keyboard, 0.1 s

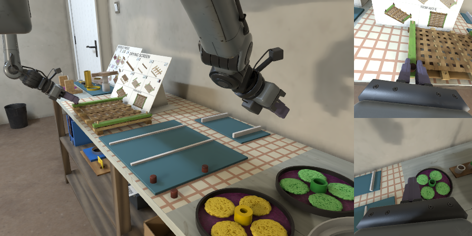R 264 208 638, 74 57 35, 43 0 -90, 0. L -501 351 1269, 72 57 40, 48 0 -88, 18. Base. Camera 418, 0 33 94, 100 0 0

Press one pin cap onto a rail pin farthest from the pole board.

L> f1 z16
